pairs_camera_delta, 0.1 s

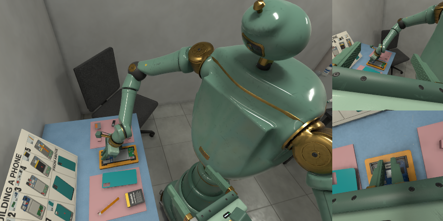R -319 234 965, -58 67 47, -25 -70 67, 15. L 64 173 467, -53 -56 64, 84 -24 49, 110. Base. Camera 898, 9 -71 -70

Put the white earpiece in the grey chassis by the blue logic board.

R: position x=+0 y=+0 z=-1 grip=+15 | L: position x=+0 y=+0 z=+0
